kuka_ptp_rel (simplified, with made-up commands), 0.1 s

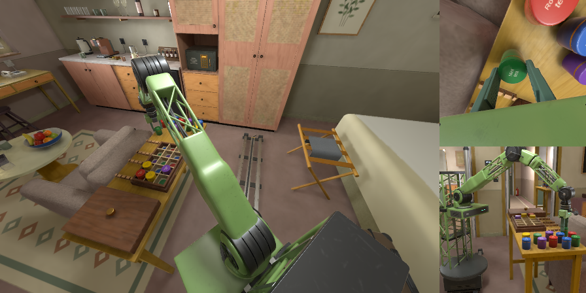R joints 0 56 75 0 49 5, 1038 2 46, 0 0 -100, -8 -100 0, 50. Torso joints 609. Base. Camera 7 147 754, 58 -42 -70, -59 -81 0

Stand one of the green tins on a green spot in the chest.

PTP_REL {A1 -0.02, A2 -0.12, A3 0.19, A4 -0.01, A5 -0.13, A6 0.01}
GRIP(39.6)
